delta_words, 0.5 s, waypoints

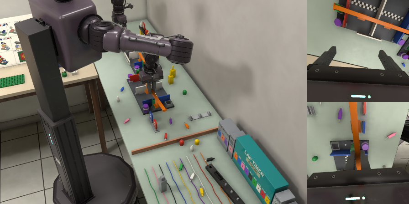R -37 1030 1317, 0 100 0, -92 0 -38, 12. L -233 990 1879, 0 100 0, 51 0 -86, 110. Base. Camera 1963, -2 64 77, 100 3 0

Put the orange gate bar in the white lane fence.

R left 35 down 19 away 153 cw 3 close 11 L left 1 away 1 B500500500
